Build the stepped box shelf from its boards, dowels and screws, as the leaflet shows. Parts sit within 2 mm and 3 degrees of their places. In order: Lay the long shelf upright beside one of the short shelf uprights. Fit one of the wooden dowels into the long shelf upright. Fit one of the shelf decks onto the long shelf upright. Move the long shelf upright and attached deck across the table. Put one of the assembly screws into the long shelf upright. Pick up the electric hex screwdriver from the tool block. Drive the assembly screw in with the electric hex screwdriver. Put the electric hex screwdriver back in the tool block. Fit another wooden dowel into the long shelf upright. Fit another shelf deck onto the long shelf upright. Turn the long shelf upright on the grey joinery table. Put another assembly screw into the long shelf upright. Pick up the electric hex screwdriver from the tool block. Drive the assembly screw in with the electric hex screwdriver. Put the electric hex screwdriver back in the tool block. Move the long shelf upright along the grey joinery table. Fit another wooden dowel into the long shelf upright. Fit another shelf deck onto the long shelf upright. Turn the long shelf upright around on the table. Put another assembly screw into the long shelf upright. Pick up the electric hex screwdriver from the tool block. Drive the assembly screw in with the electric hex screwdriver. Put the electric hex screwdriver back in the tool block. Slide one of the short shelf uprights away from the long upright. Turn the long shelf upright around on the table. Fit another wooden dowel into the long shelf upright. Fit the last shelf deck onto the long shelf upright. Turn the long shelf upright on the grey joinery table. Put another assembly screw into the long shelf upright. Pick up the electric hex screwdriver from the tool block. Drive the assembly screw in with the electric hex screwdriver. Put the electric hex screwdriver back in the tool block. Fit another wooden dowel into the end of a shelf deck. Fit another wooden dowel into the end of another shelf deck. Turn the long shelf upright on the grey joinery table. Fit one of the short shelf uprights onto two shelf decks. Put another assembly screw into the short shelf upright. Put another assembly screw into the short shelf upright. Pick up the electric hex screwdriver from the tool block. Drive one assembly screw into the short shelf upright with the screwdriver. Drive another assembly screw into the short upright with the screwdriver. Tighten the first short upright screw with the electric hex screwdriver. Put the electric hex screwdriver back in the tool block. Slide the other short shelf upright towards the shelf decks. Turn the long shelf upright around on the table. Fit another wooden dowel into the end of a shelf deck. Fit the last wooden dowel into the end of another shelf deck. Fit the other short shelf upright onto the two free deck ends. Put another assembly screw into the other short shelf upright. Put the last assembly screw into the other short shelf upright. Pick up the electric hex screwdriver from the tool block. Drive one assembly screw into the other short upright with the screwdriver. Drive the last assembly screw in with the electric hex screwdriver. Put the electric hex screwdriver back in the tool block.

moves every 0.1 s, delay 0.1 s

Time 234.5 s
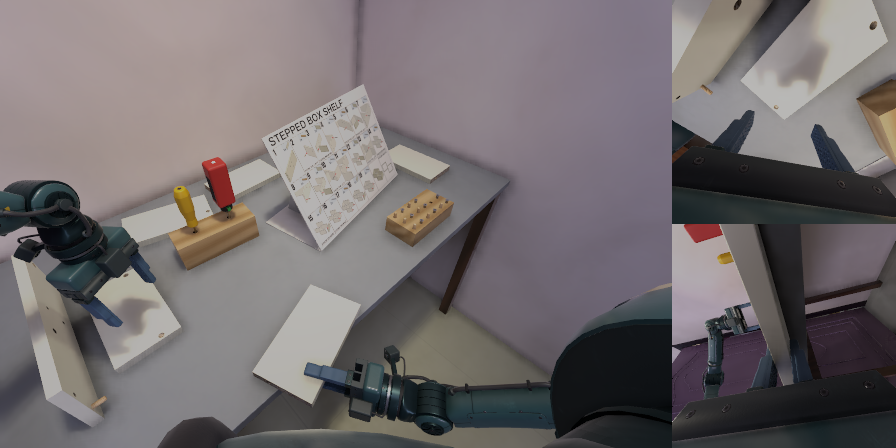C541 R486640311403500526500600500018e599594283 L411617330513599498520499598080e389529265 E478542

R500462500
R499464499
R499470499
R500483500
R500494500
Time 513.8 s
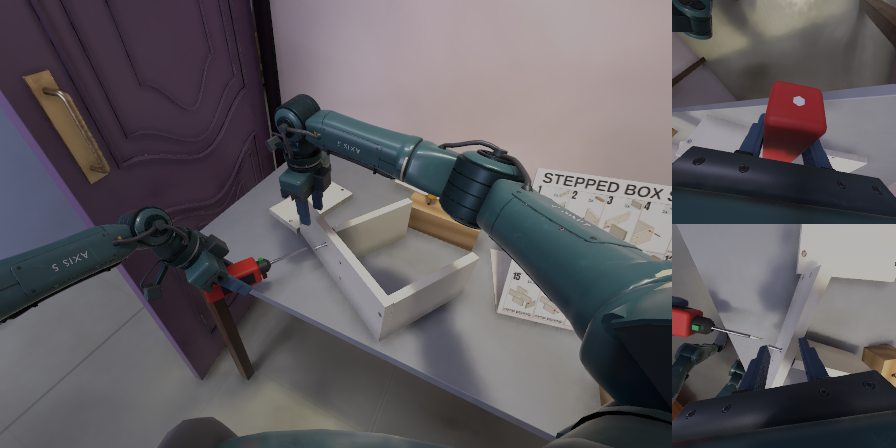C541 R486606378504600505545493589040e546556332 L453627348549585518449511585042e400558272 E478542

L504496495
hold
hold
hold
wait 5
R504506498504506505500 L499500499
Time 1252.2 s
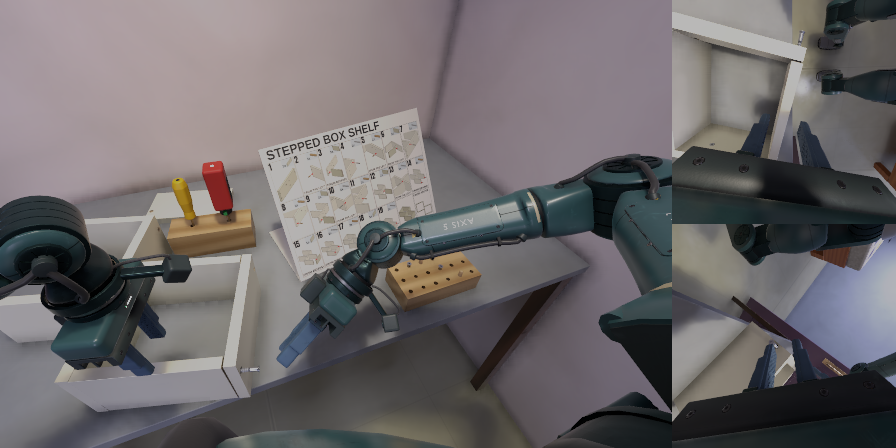C541 R480611304434555449508438422023e588553324 L438601300503600501510501401040e380556250 E478542

R521502522526490512500
R523502523528489511500
R524502523529488510500
R524502523530488509500
R524502523530488508500
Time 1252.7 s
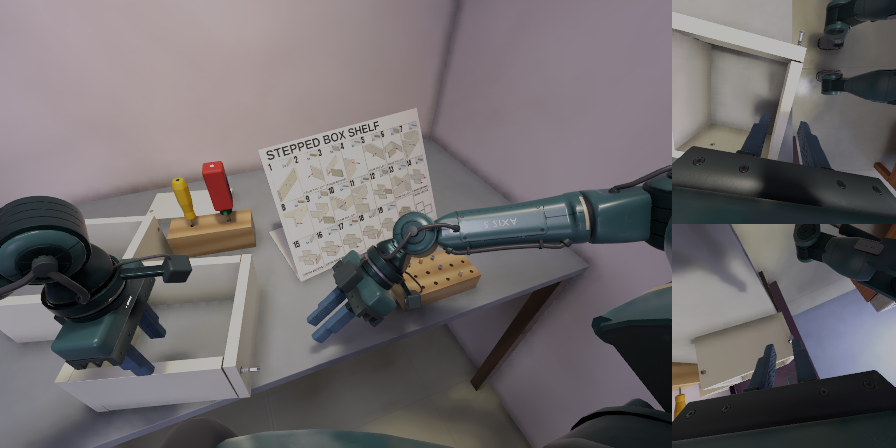C541 R491612315429561464532482407023e599552316 L438602300503600501510501401040e380556250 E478542

R524502523530487507500
R524503523530486506500
R524503523530486504500
R525502523530487502500
R525502523530486501500
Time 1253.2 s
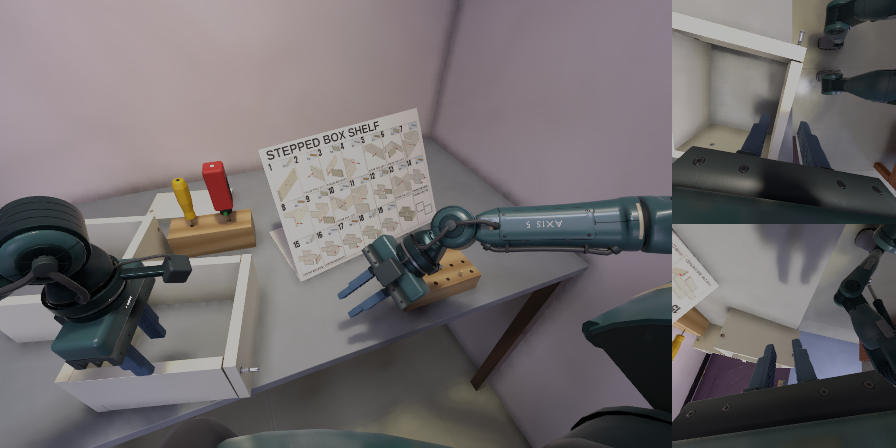C541 R505613329427566485554542427023e609549308 L438602300503600501510501401040e380556250 E478542

R525503523530485500500
R526503523529485499500
R526502523529485498500
R526502523529485496500
R526503523529485495500
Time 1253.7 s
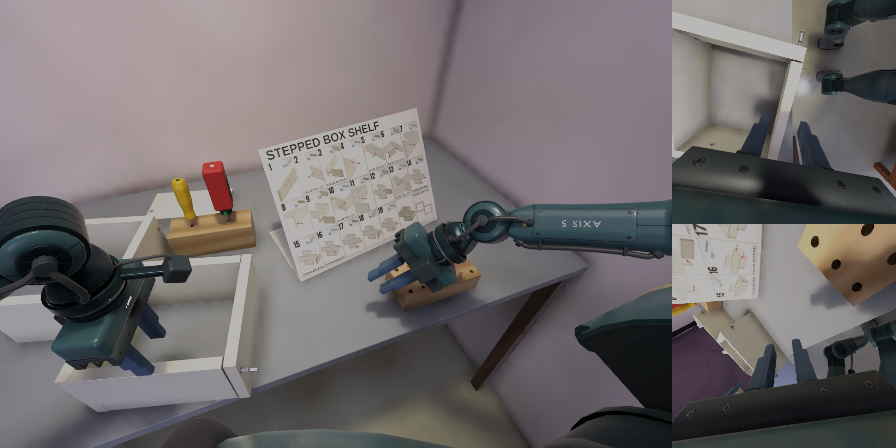C541 R519615342428570503567570476023e615546300 L438602300503600501510501401040e380556250 E478542

R526503523529485494500
R526502523529484493500
R526502523528484491500
R527503523527484490500
R527503523527484489500
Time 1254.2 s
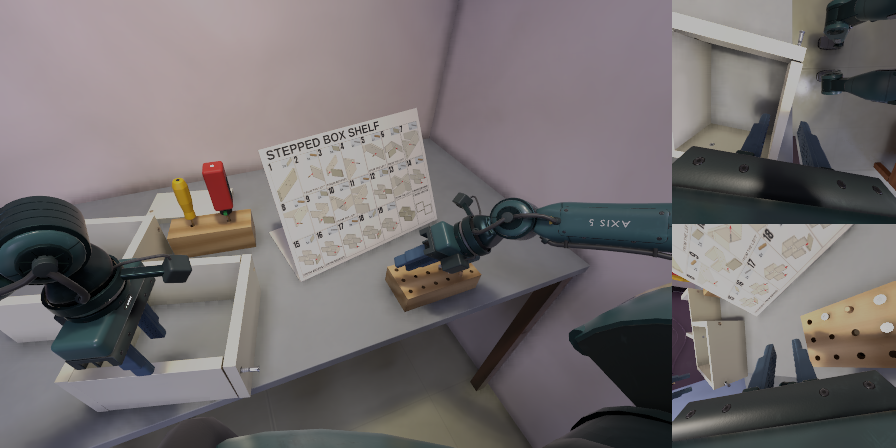C541 R533616355433571522574559533023e619544295 L438602300503600501510501401040e380556250 E478542

R527503524526484487500
R527502523525484486500
R525502522524485486500
R521502518520488488500
R515501513514491491500
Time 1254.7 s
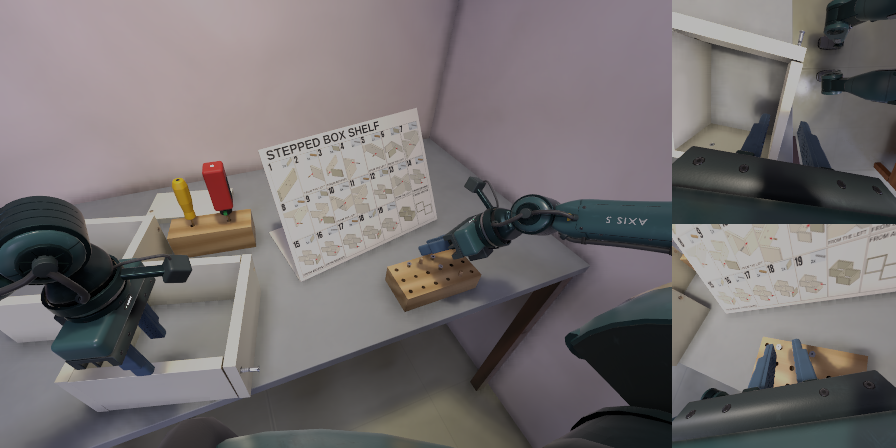C541 R547617367441572538566516573023e620543293 L438602300503600501510501401040e380556250 E478542

R508501507507495495500
R503500503
hold
hold
hold
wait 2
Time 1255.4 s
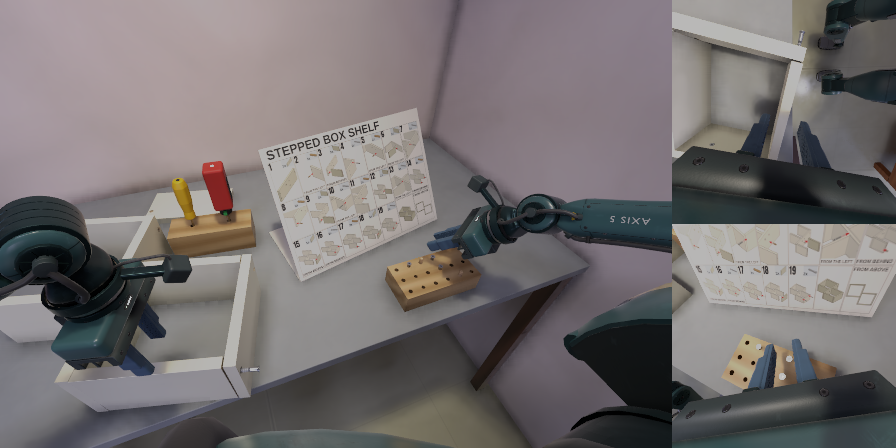C541 R551618371444571542560500580023e620542293 L438602300503600501510501401040e380556250 E478542

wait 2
R501509500501500500500
R501518500501500501500
R501520499
R501516499
R500513499
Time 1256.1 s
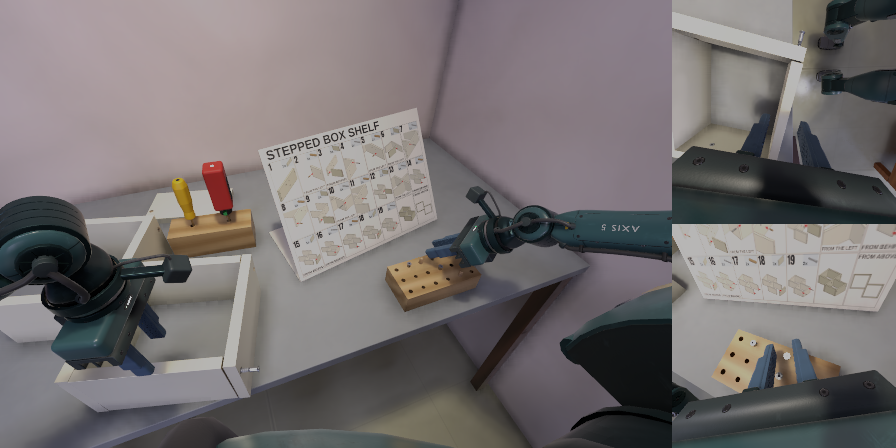C541 R552624371443570543560500580023e619544294 L438602300503600501510501401040e380556250 E478542

R500512500
hold
R500502500
R500500500
hold
R500500500500500500477
R500500500
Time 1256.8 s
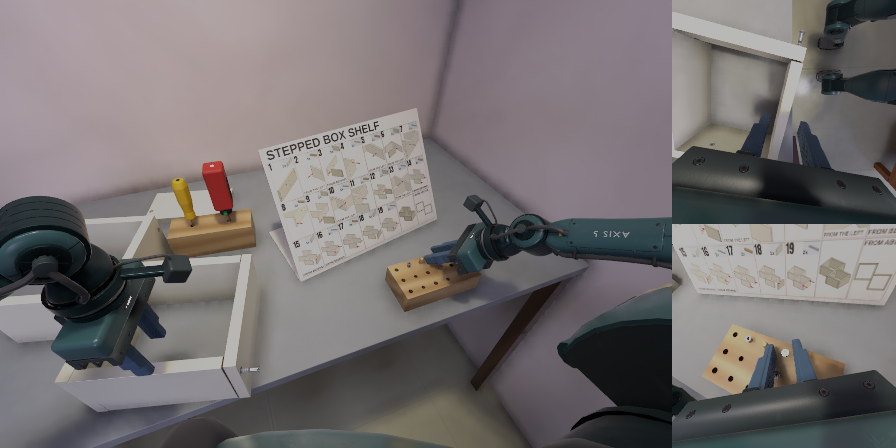C541 R552628371443570543560500580023e618547296 L438602300503600501510501401040e380556250 E478542

hold
hold
hold
hold
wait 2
R500489500
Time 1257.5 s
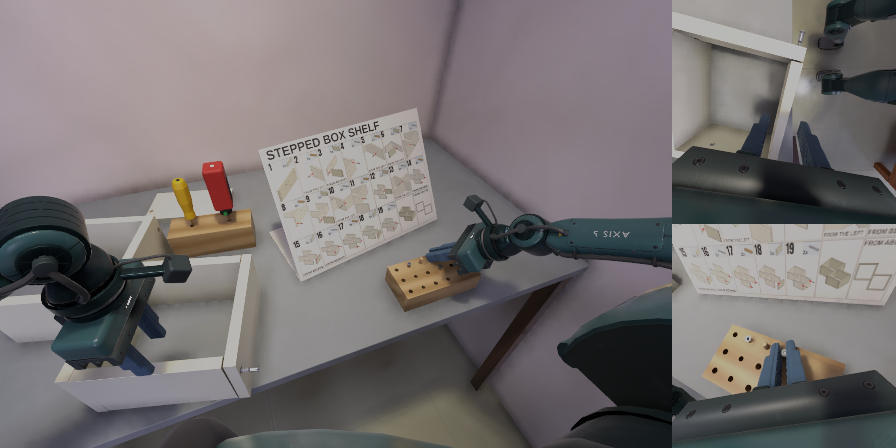C541 R552628371443570543560500580008e618547296 L438602300503600501510501401040e380556250 E478542

R500478500
R500473500
R499473500
R500473501
R500474500
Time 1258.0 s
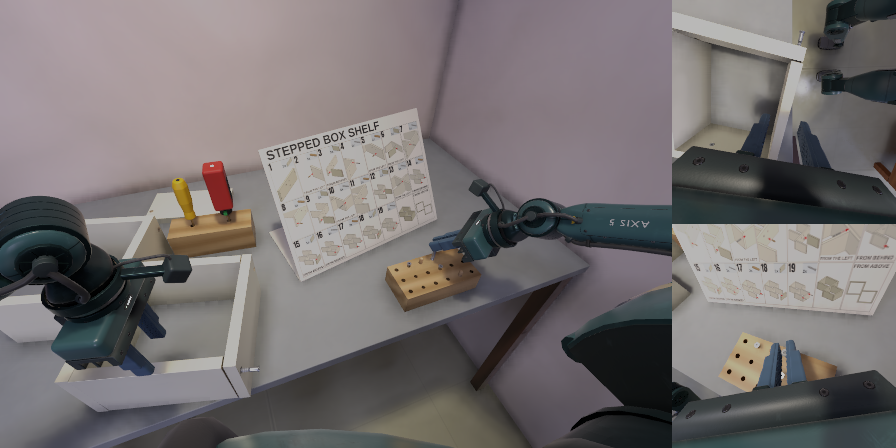C541 R552618371443570543561500580008e621542292 L438602300503600501510501401040e380556250 E478542

R499484500
hold
hold
hold
R486496502495505503500 L502499506501493500500
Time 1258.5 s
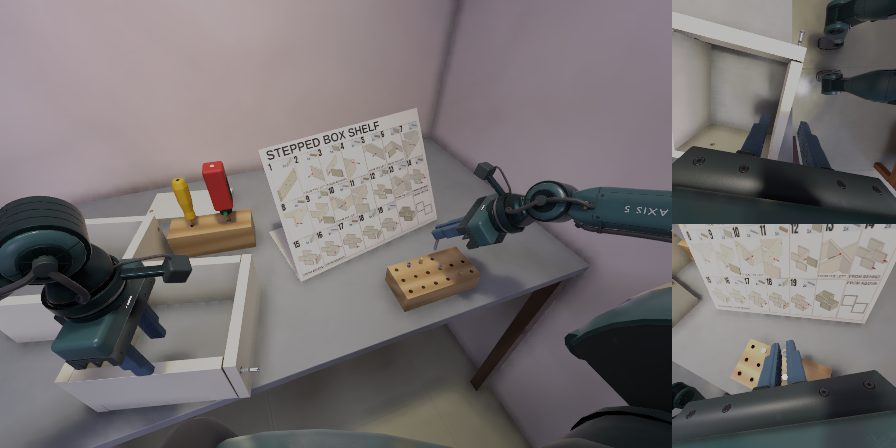C541 R552611371443570543560500580008e622540290 L438602300503600501510501401040e380556250 E478542

R471492504489510507500 L505499513503485500500
R458489505484515511500e489508521 L508498519505478500500
R451489503481518514500 L510498522506473499500
R450490501480520515500 L511498524506470498500
R452494499479520515500 L511499525507470498500
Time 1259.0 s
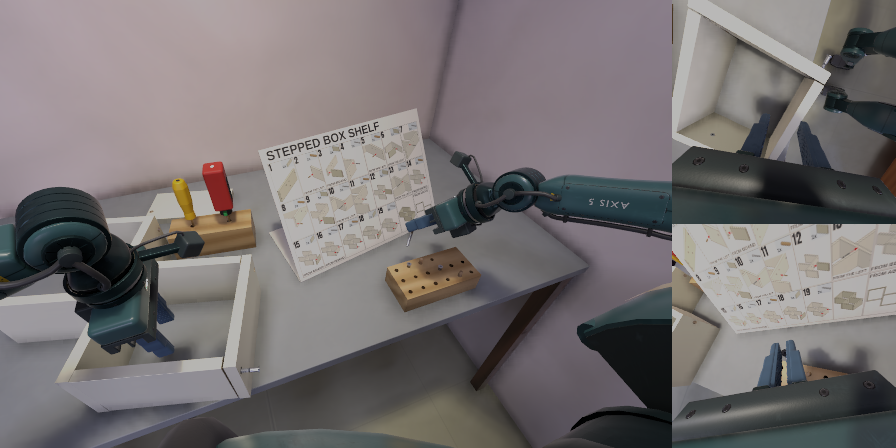C541 R538607372441571540571522567008e617544298 L441601306502600507535506406040e383557255 E478542

R454495498479520515500 L512499525507470497500
R456498496478520515500 L512499524507471496500
R458501494478520515500 L512500524508471495500
R460503493479520514500e480510518 L513500525508471495500
R462505492479520514500e481509516 L514500525508471494500
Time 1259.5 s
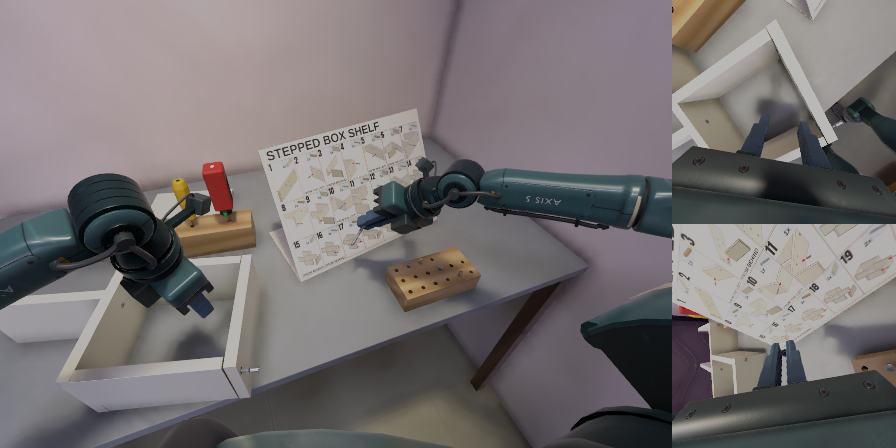C541 R513605371436569534577561522008e607550310 L447601319500598520579513440040e390561262 E478542

R464507492479520515500 L514500525508471493500
R467509493479520515500 L513500526509472492500
R468510494479520515500 L512500525509474492500
R469511494479520515500 L510500520507479493500
R470512495479520515500 L508500514505485495500
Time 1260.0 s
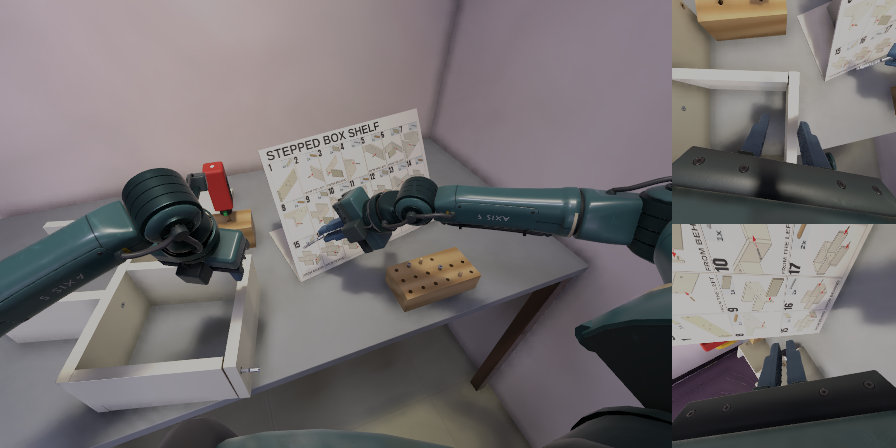C541 R491609366430563532553577463008e597558317 L455601335496593536600505496040e399565269 E478542

R472512497479520514500 L504500508503492497500
R475512499480519513500
R480510501484516511500e484521499
R486508501488511509500
R493504501494506505500
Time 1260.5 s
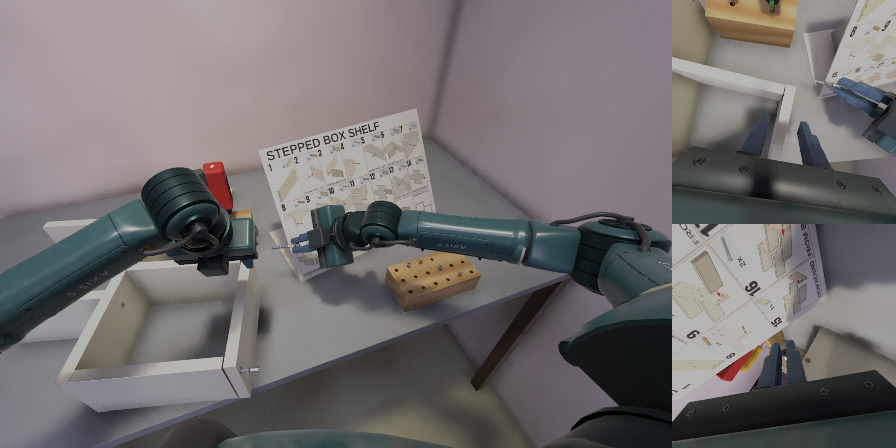C541 R477615365426558535515564425008e587572317 L457601339496592540599500511040e402567270 E478542

R498501500498502501500
hold
hold
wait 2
R500500500
hold
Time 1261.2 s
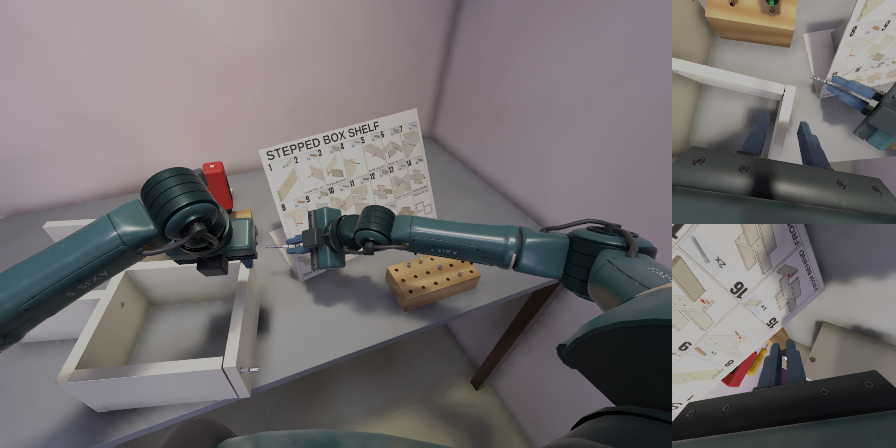C541 R475616365426557535508560421008e585574317 L457601338496592540599500510040e402567270 E478542

hold
L501514499500500501500
L503529497499501501500
L503537498
L501538499
L500535499
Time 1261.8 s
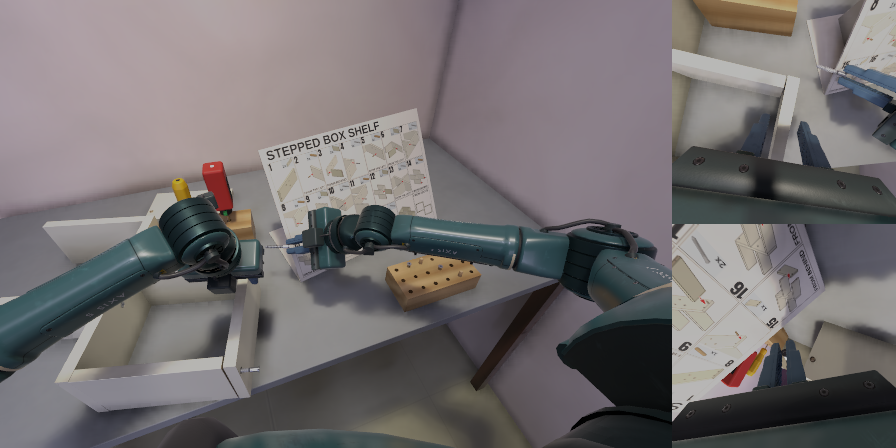C541 R475616365426557535508560421008e585574317 L457611338495592539600501510040e403571269 E478542

L500528500
L500516500
hold
hold
hold
L500500500500500501460
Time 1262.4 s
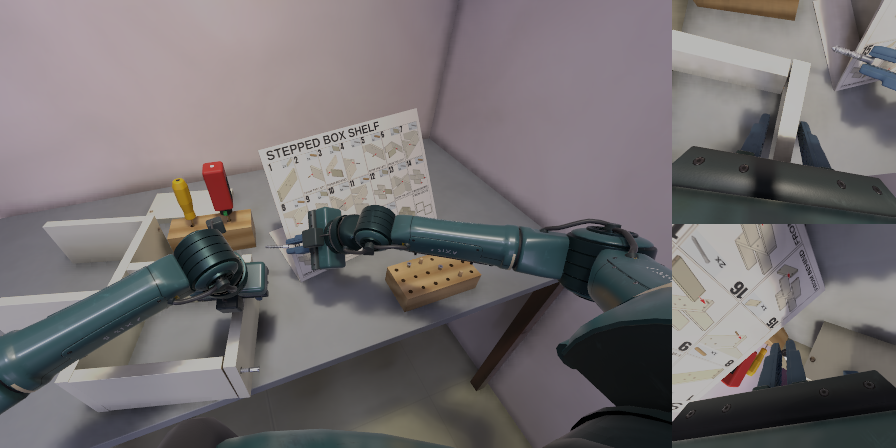C541 R475616365426557535508560421008e585574317 L458623338495592539600501509040e404576266 E478542

hold
hold
hold
hold
hold
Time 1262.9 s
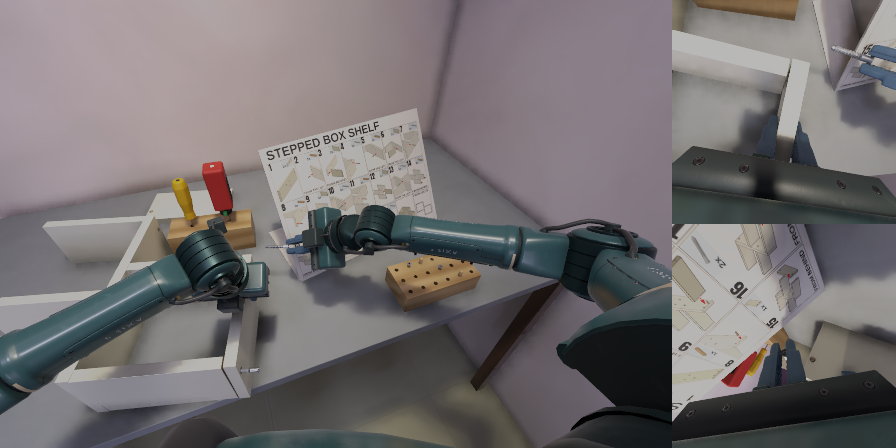C541 R475616365426557535508560421008e585574317 L458623338495592539600501510018e404576266 E478542

hold
hold
hold
hold
hold
hold
